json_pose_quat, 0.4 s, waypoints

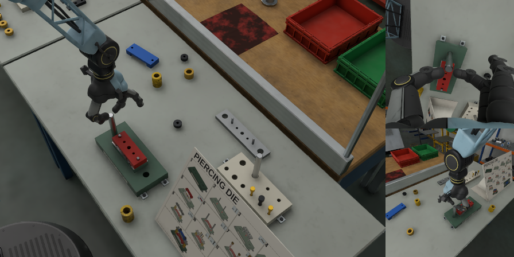R 540 85 1003, -3 -1 -100, 93 37 -3, 18, tips 0 -24 158, 30 96 176, 0 17 160, -30 96 175. Base. Camera 389 -820 2118, 26 54 -80, 90 -43 0
{"arm": {"position": [0.540, 0.085, 1.003], "rotation": [0.009, -0.559, -0.829, 0.012], "gripper": 0.018, "thumb": [0.000, -0.024, 0.158], "index": [0.030, 0.096, 0.176], "middle": [0.000, 0.017, 0.160], "ring": [-0.030, 0.096, 0.175]}, "base": [0.000, 0.000, 0.000]}

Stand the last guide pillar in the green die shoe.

{"arm": {"position": [0.644, -0.013, 1.023], "gripper": 0.029, "thumb": [0.000, -0.028, 0.158], "index": [0.030, 0.124, 0.158], "middle": [0.000, 0.025, 0.160], "ring": [-0.030, 0.124, 0.157]}}
